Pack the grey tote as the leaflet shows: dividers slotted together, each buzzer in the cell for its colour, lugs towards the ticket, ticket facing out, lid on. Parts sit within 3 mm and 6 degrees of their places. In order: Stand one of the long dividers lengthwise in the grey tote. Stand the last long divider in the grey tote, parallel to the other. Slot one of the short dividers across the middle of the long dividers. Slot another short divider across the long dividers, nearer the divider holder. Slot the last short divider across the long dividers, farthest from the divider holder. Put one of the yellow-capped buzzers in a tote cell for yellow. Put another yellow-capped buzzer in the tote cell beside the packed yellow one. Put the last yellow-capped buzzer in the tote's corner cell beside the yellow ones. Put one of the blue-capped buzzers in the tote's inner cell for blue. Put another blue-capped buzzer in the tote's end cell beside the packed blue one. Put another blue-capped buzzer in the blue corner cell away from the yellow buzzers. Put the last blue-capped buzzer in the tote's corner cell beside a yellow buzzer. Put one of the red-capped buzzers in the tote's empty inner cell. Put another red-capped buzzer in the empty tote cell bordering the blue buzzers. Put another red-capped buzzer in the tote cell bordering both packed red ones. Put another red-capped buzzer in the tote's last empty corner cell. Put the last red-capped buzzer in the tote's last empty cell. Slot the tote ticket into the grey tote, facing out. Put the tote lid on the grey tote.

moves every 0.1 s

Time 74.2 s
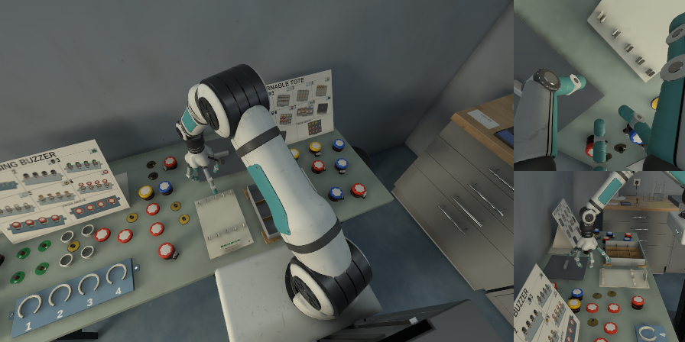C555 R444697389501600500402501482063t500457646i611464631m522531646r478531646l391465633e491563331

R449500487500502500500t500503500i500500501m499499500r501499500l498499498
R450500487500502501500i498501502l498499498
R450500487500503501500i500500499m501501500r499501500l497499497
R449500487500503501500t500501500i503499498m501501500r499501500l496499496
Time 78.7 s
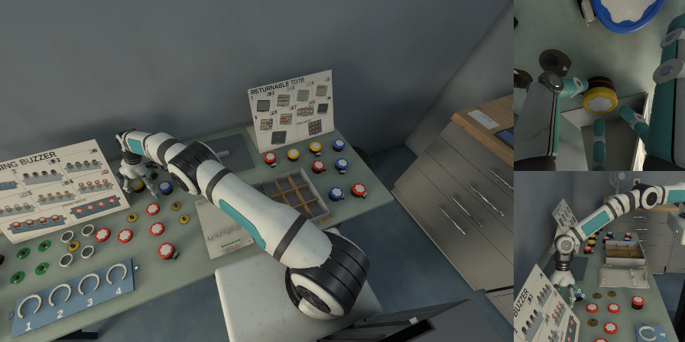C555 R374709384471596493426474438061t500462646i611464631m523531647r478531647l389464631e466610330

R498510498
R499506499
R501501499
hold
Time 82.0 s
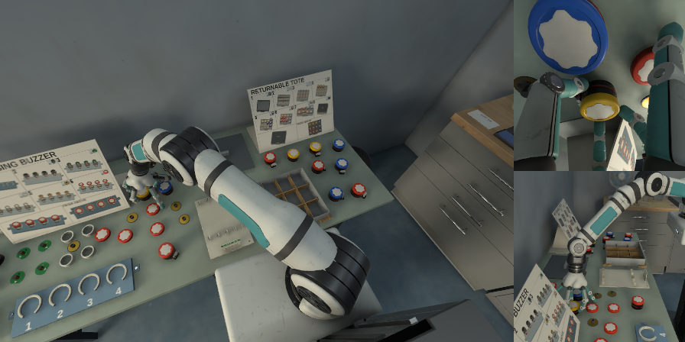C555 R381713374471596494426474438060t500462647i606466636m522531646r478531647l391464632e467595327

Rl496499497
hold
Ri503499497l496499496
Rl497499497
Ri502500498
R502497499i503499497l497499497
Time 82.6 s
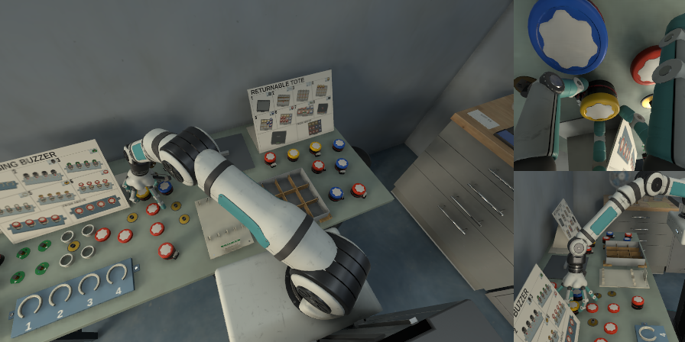C555 R382713374471596493426474438061t500462647i610464632m522531647r478531647l389464631e467595327

R504490500m501500500
R505483500500501499500
R504484500499504497500
R502490499499507495500t500499500
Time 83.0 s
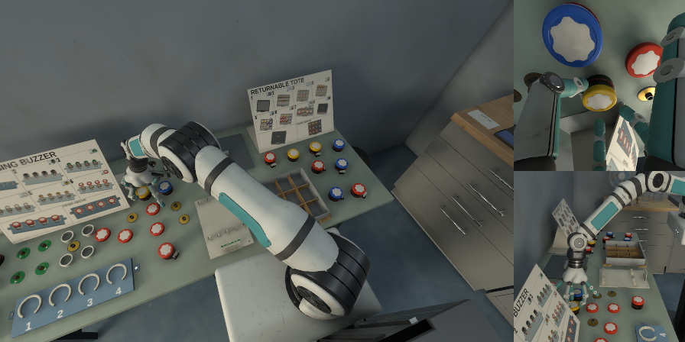C555 R383707375474596494423475441061t500462647i611464630m523531647r478531647l388464630e468591327

R500495499499508494500
R499496499499508494500
R500496499500509494500
R500495499500509494500
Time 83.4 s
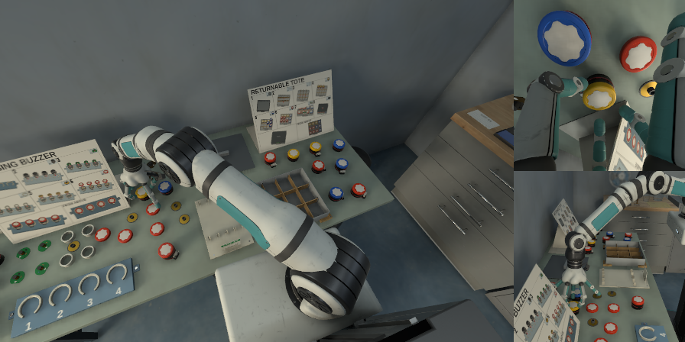C555 R382706374482598496414483453062t500461647i611464630m523531647r478531647l388464630e466593325

R499496499500508494500
R499497499500508494500
R499496498500509494500
R499495498501509495500
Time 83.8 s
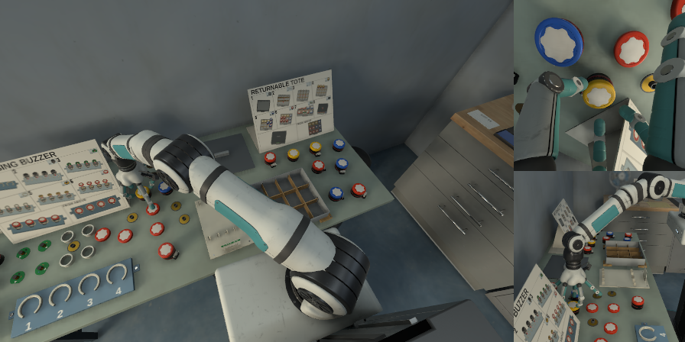C555 R382705374491600498407491465062t500461647i611464630m523531647r478531647l388464630e464597324

R500496499501509495500
R500496499501509494500
R500497499501508495500
R500497498501507496500
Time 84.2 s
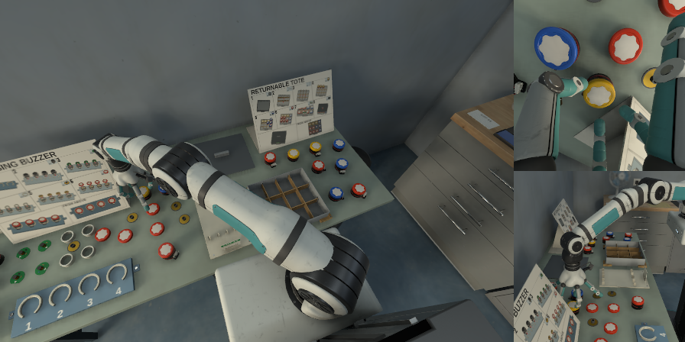C555 R381704374499600500403499477062t500461647i611464630m523531647r478531647l388464630e462602323

hold
hold
R502499500500500500500
hold
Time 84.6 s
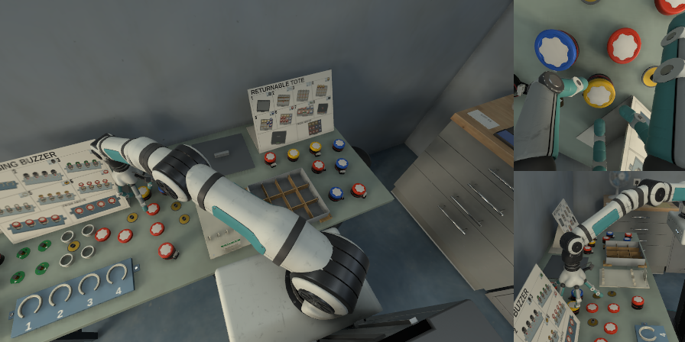C555 R381704374500600500402500479062t500461647i611464630m523531647r478531647l388464630e462603323

hold
R501504499
R501510499
R501513499
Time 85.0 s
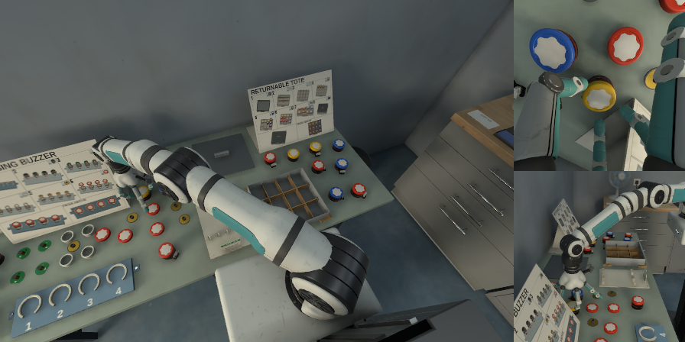C555 R381707374500600500402500479062t500461647i611464630m523531647r478531647l388464630e461606323

R501511499
R501506499
R502501499
hold
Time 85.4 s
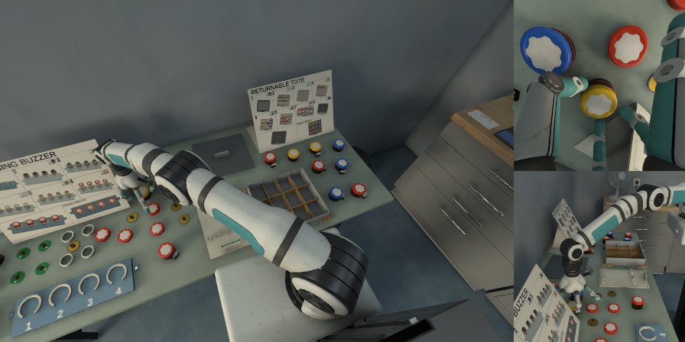C555 R381710374500600500402500479062t500461647i611464630m523531647r478531647l388464630e461608323

Rt500503500i501500499m499499500r502497500l499500499
Rt500506500m497496500r504495500
Rt500506500
Rt500506499m497496500r504495499
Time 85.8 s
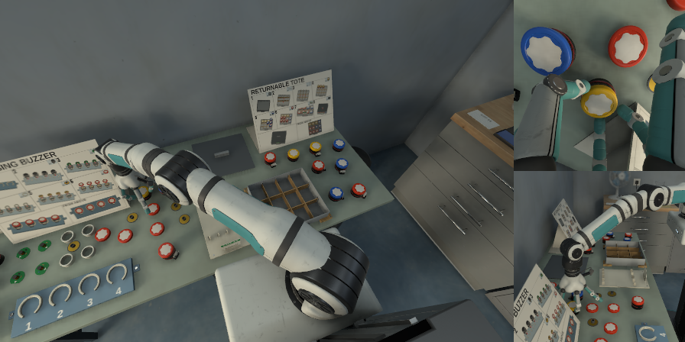C555 R381710374500600500402500479052t500466647i610464632m521528647r481527647l389464631e461608323

Rt500501499m497496500r501498499
Rm497496500
Rt500504499m499499499r502496499l499500499
Ri500500499m500500499r502497499l501500500
Rt500504499i499500500l501500501
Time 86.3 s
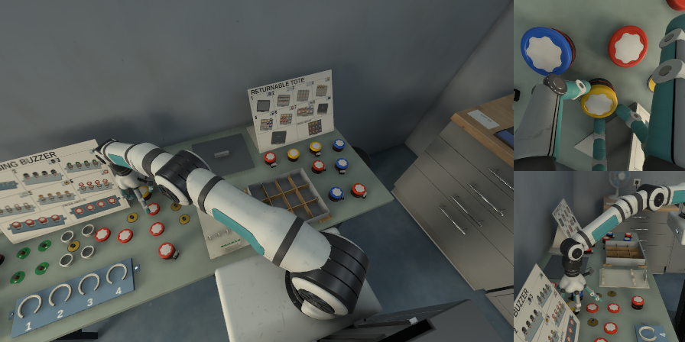C555 R381710374500600500402500479050t500466647i610464632m520526647r481527647l390465632e461608323

hold
hold
R501485499
R502471499500501500500i503499497m499499500l501500500
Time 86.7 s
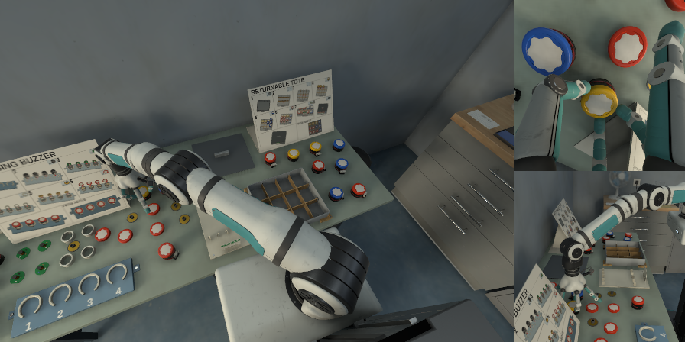C555 R381708374500600500402500479051t500467647i605466636m520527646r481527647l391464632e461606323

R508463500500504500500
R517464501500509500500
R530475502500517500500l502501502
R542489502500524500500
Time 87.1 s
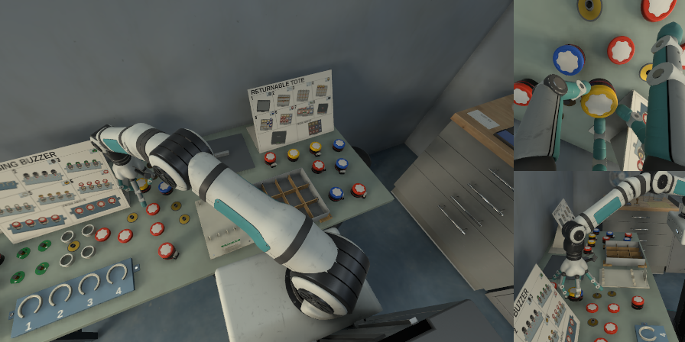C555 R388694375500600500400500494051t500467647i604466637m520527647r481527647l392465633e466589323

R550497502500528500500
R553498503500531500500
R555498503500532500500
R555498503500532500500
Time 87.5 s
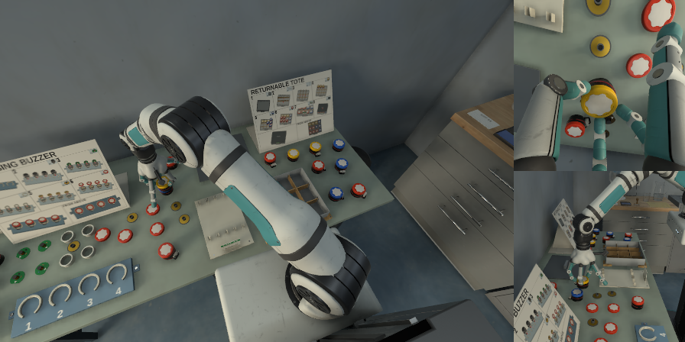C555 R410694376499600501408499539051t500467647i604466637m520527647r481527647l394466635e476571323

R554499503500532500500
R554499504500532500500
R555498504500531500500
R555498503500531500500
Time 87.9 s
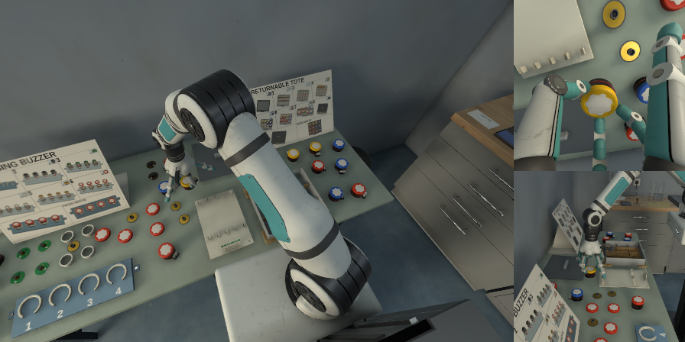C555 R434694378499600501438498578051t500467647i604466637m520527647r481527647l394466635e487560324

R554499503500532500500
R554499504501532500500
R554499504501532500500
R555499503500532501500
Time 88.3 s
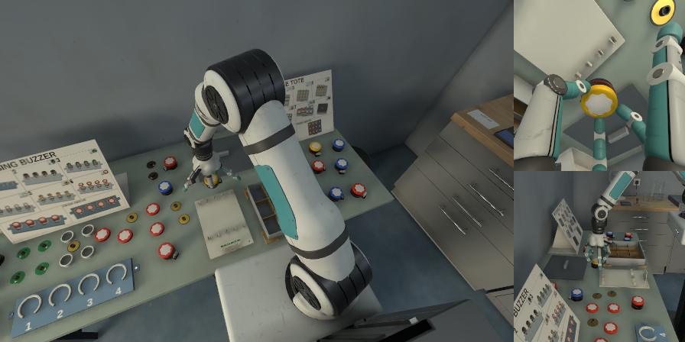C555 R458694380499600503483497598051t500467647i604466637m520527647r481527647l394466635e498553325

R555499503500531501500
R554498504500531501500
R554499503500532500500
R554499503500532500500
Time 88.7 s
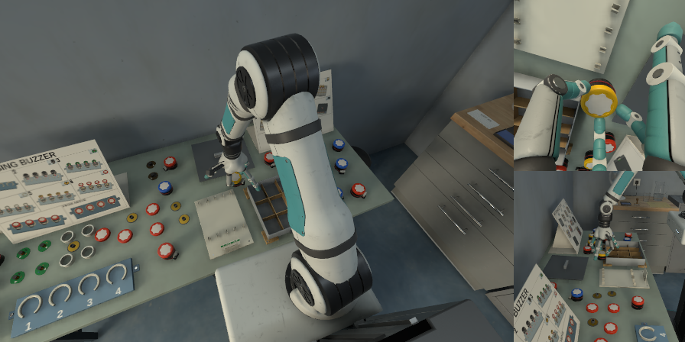C555 R481694381498600503532498595051t500467647i604466637m520527647r481527647l394466635e509548326

R554499503500532501500
R555499503500532501500
R555499504500531501500
R554499504500531501500
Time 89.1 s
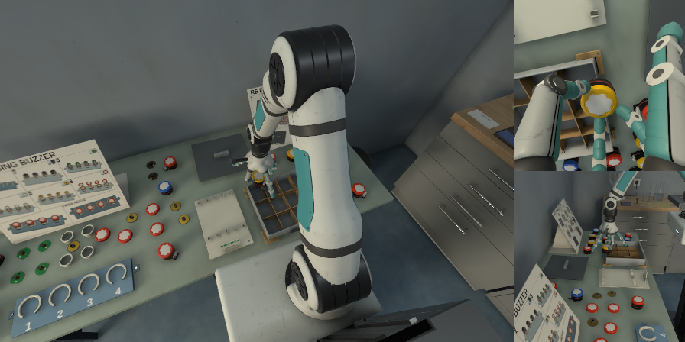C555 R505693383498600504573499569051t500467647i604466637m520527647r481527647l394466635e521545327

R553499503500531501500
R552499503500530501500
R543502502500525500500
R530505502500518500500
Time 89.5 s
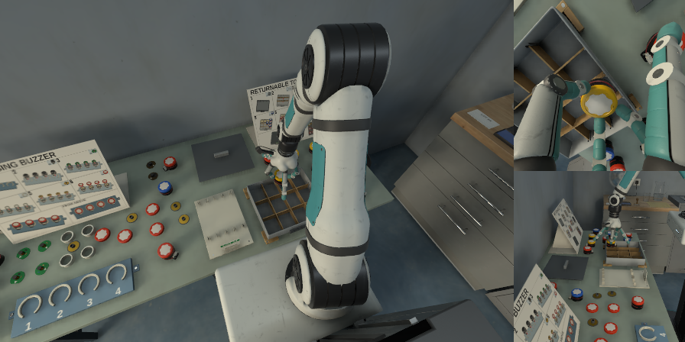C555 R527694385497600504595501530051t500467647i604466637m520527647r481527647l394466635e531545328

R516505501500510500500
hold
R501500499
hold
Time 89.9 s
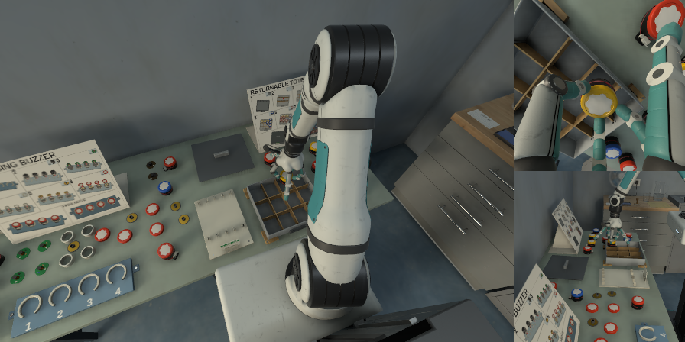C555 R531695385498600504598501522051t500467647i604466637m520527647r481527647l394466635e534546329

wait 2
R500499499
hold
R500500499
R500500499
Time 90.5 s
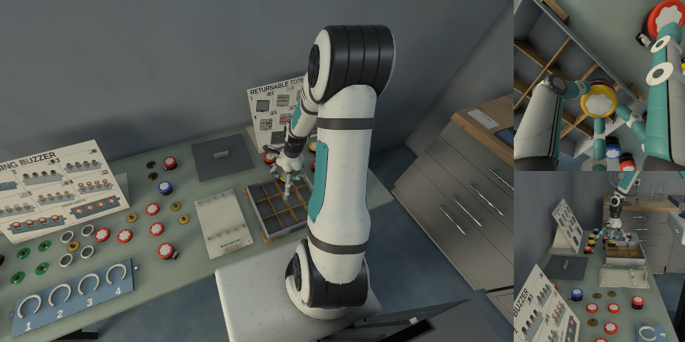C555 R531696385498600504598501522051t500467647i604466637m520527647r481527647l394466635e533546330

hold
hold
R500508501501500499500
R501517502
R501519502500499499500
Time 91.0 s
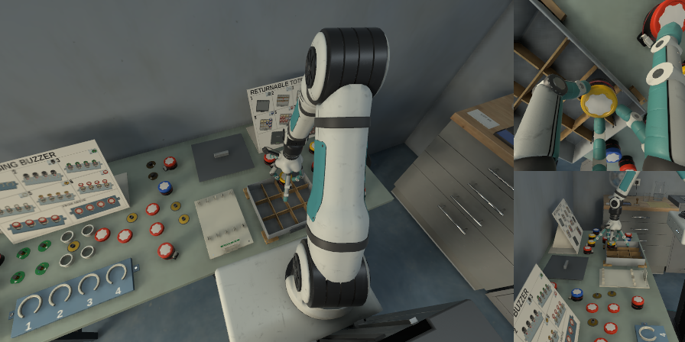C555 R531700386499600505598500522051t500467647i604466637m520527647r481527647l394466635e533548333

R501517500
R500516499
R501514499t500502499i504499497r501498499
R501508499t500501500i501500499r500499500
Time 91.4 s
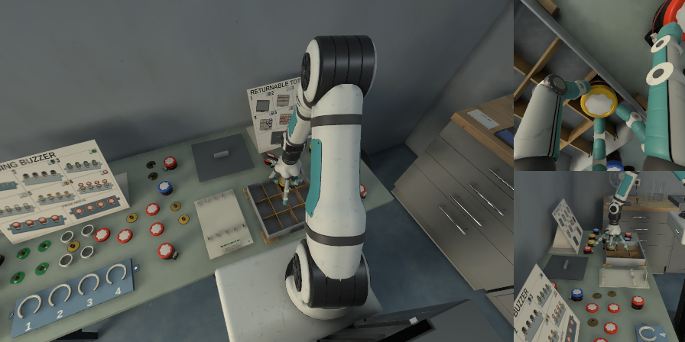C555 R531707386499600504597500523051t500467647i605466636m520527647r481527647l394466635e533553338

Rt500499500i499500500m500501500r500501500
Ri499500501m501501500
R500499499t500499500r499501500
Rt500499500m501501500r499501500
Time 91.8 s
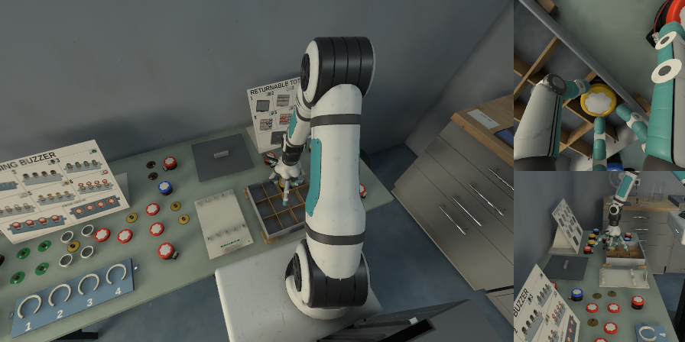C555 R531708386499600505597500523053t500465647i605466636m521528647r480528647l394466635e533554338

Ri499500501
Ri502499498r499501500l498499498
Ri505499496l496498496
Ri505499496l495498495
Rr500500499l495499496
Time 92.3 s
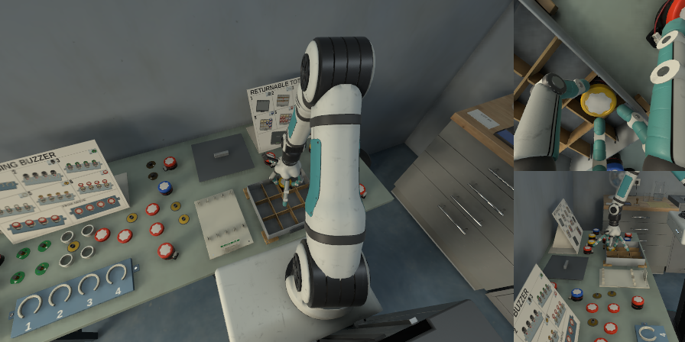C555 R531708386499600505597500523055t500465647i608465633m521528647r479529647l390464632e533554338

R501497500i504499496
R501487500i504499496
R502477502500498500500l500500499
R505477513500492500500i502499498
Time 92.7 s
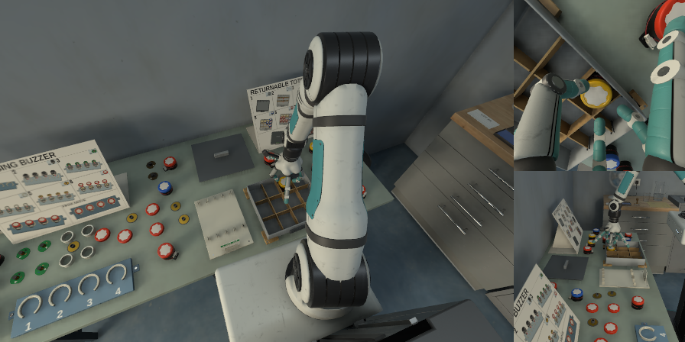C555 R531701387499600505597500526055t500465647i609465633m521528647r479529646l388464630e533550335

R509483525499487499500t500499500m501501500r499501500
R511491532499484499500t500496500m502503500r498502500l499499499
R511497533499482499500t500497500i504499496r498502500l500500501
R511499533499482499500
